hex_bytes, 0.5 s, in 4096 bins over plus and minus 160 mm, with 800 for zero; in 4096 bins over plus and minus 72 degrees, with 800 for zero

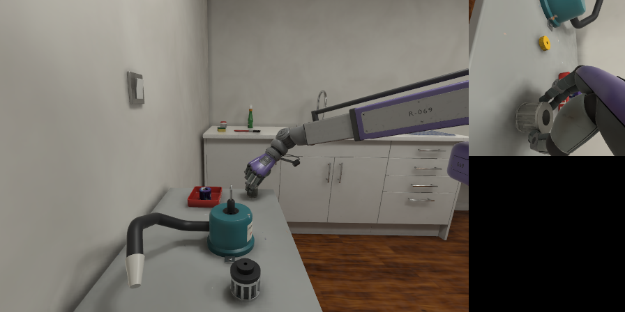R 74 323 831, -37 89 27, -59 0 -81, 40, tips 15 17 122, 24 73 123, 6 72 123, -9 31 78, -18 32 70. Base. Camera 361, 0 23 97, 100 -1 0

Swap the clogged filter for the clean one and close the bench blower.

7578D961A7D78027B0C1380A84D7F27F77BD7F58017B27E88037EF7BB80E7E57A5800800800
